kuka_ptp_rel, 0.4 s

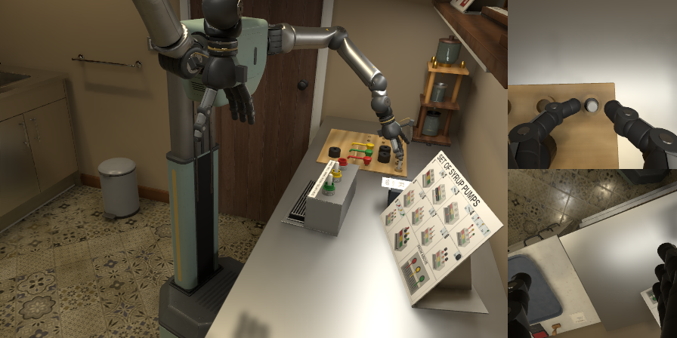R joints -10 140 6 94 -76 48 18, 449 -499 1321, 0 0 -100, 0 100 0, 126, tips 0 -75 145, 23 74 147, 0 74 147, -23 74 147. L joints 93 70 -124 94 -33 -17 -150, 593 496 943, 49 10 -87, 20 -98 0, 24, tips 0 22 145, 23 -103 129, 0 -20 147, -23 -100 131. Torso joints 857. Base. Camera 974 -1141 1626, -51 74 -44, 82 58 3

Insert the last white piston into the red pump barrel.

R: PTP_REL {A1 0.10, A2 -0.12, A3 -0.02, A4 0.16, A5 0.03, A6 -0.12, A7 0.09}
L: PTP_REL {A1 -0.14, A2 -1.30, A3 -2.59, A4 -1.02, A5 2.61, A6 0.24, A7 0.54}
L: GRIP(7.7)
L: SET_thumb({thumb_x 0.0, thumb_y -7.4, thumb_z 0.0})
L: SET_middle({middle_x 0.0, middle_y 6.3, middle_z 0.1})
L: SET_ring({ring_x 0.0, ring_y 1.4, ring_z 1.3})
